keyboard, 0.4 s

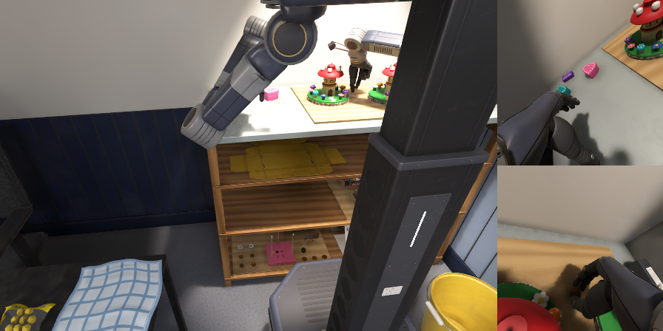R 439 400 1198, 0 100 -1, 61 1 79, 15, tips 15 31 124, 24 61 125, 6 60 125, -9 40 62, -21 39 56. L 25 328 948, 0 100 0, 11 0 -99, 96, tips 15 12 123, 21 -106 124, 4 -106 125, -13 -107 122, -28 -104 102. Base. Camera 1303, -2 55 83, 100 3 0

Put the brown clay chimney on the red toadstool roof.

R> a21 r68 s9 q5 x14 ring 0 0 -4 little 0 0 -1
